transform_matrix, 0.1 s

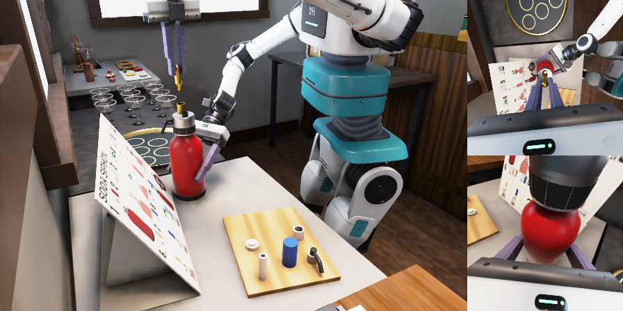R 526 106 815, 51 63 -59, 77 -63 0, 93. L 522 81 1104, 0 0 -100, -93 -38 0, 16. Base. Camera 487 972 1295, -11 -89 -45, -99 13 -2
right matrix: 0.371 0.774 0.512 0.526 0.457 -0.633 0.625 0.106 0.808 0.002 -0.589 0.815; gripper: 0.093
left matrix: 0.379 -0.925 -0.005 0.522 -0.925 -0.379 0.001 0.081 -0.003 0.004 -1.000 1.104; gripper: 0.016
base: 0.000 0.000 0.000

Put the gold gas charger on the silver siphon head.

right matrix: 0.371 0.775 0.513 0.526 0.454 -0.632 0.627 0.106 0.810 0.000 -0.586 0.817; gripper: 0.083
left matrix: 0.384 -0.923 -0.004 0.522 -0.923 -0.384 -0.003 0.082 0.001 0.005 -1.000 1.099; gripper: 0.000
